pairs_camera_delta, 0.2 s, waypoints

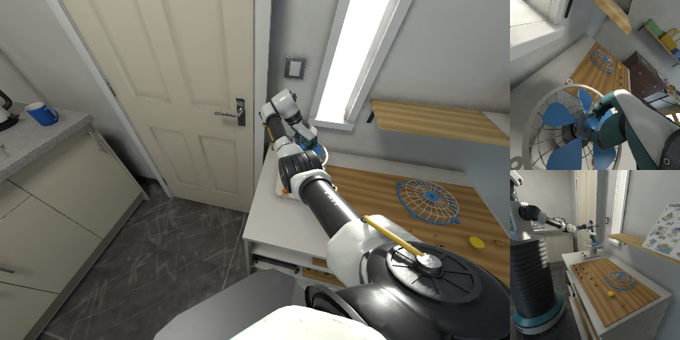R 210 -102 789, 0 67 75, 96 22 -19, 19, tips 13 28 124, 24 62 125, 6 62 125, -10 43 56, -22 42 51. Base. Head -26 47. Camera 705, 1 -67 -74

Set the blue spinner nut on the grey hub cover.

position x=+0 y=-1 z=+1 rotation rx=-0.1 ry=-0.4 rz=+0.1 grip=-15 thumb thumb_x=+3 thumb_y=+11 thumb_z=-3 index index_x=-1 index_y=-4 index_z=-1 middle middle_x=+0 middle_y=-6 middle_z=-2 ring ring_x=+0 ring_y=+0 ring_z=+0 little little_x=+0 little_y=+0 little_z=+0 | base forward=+0 left=+0 turn_left=+0.0
